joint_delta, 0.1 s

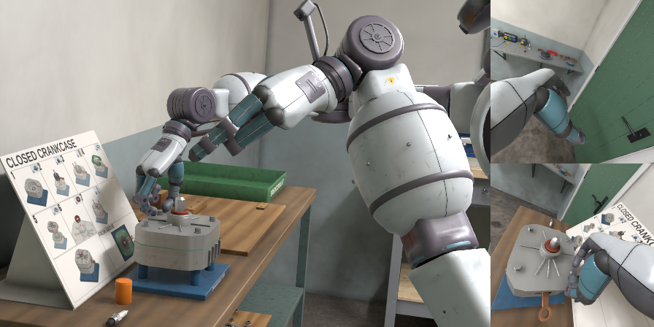R joints 112 32 -89 89 94 -53 -12, 790 31 981, 0 0 -100, 39 92 0, 9, tips 24 37 133, 26 79 135, 8 55 93. L joints 36 56 33 139 25 -115 108, 532 589 1232, 79 5 -61, 9 -100 4, 68, tips 21 2 153, 21 -118 155, 9 -54 93. Torso joints 442. Base. Camera 272 1553 1380, 21 -96 -17, -97 -23 7

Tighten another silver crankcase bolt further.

R500500500500500500500501t500501500i500501500m500500499 L500500500500500500500499t500499500i500500500m500500500
